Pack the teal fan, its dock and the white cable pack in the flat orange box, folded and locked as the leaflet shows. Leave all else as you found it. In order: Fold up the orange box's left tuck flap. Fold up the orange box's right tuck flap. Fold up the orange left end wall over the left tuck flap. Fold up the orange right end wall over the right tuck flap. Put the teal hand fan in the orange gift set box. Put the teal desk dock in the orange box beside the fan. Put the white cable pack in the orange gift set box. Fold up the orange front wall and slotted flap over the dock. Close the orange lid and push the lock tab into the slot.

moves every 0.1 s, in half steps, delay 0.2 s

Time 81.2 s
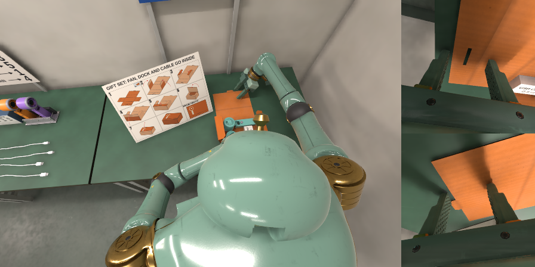C564 R536701403451587491509495401052e583652339 L536701311542590509489495599052e451676281

R501502492 L500500513
L500496510
L500490510
L498484511
L497478512
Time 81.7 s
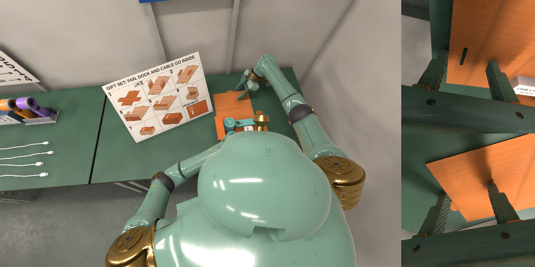C564 R536701402451587492509496400054e585653337 L536701312542590508490496599054e451675282

L497472515
L497468520
L498462527
L497454532504500502507e507474525
L496450541503500500500
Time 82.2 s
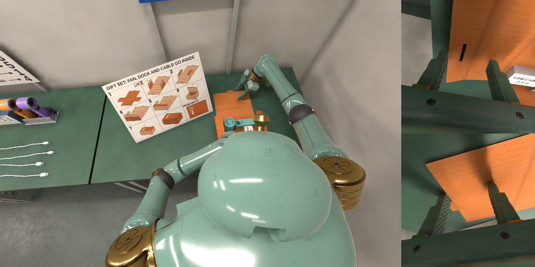C564 R536701402451587492509496400054e585653337 L536695314542590508490496599055e451672285

L496448548
L495456556
L493464560500500500510
L492476566
L492486569503500500489e517480515
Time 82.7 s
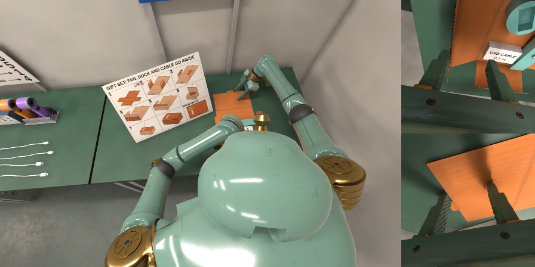C564 R536701402451587492509496400053e585653337 L535683325542590509490495599053e453663294

L494498565e520488510
L495508556e516492505
L497518532
L500526510
L500530500
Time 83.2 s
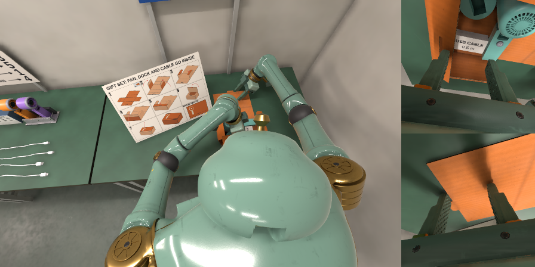C564 R536701402451587492509495400053e585653337 L533680342542590509490495599052e457658298

L500528497
L500518497
L499508498
hold
hold
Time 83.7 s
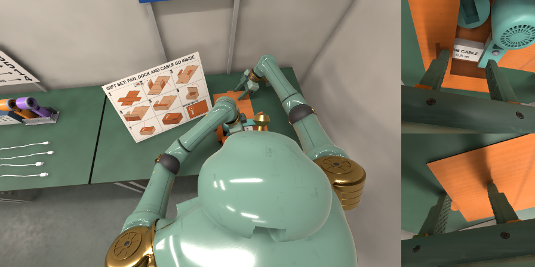C564 R536701402451587492509495401053e585653337 L533686344542590509490495599052e457660296

hold
L496482495
L495458486
L497442472500502500500
L501444462501506502500
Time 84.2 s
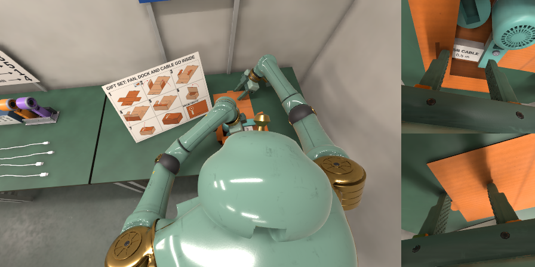C564 R536701402451587492509495401052e585653337 L533685343542590509490495599052e457660296

L502464463511520504500
L500488470519538508500e497502500
L498502474523546510500e501508494
L498504474524548512494e499506496
L496504475527548512500
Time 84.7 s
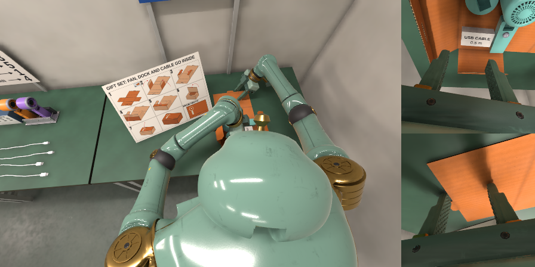C564 R536701402451587492509495401052e585653337 L532675335540591510505487599052e454656299

L497504477526548511494
L496502478524548512500
L497502477524546512493
L497504477526546511500e498510494
L497504477526548511494e498514491
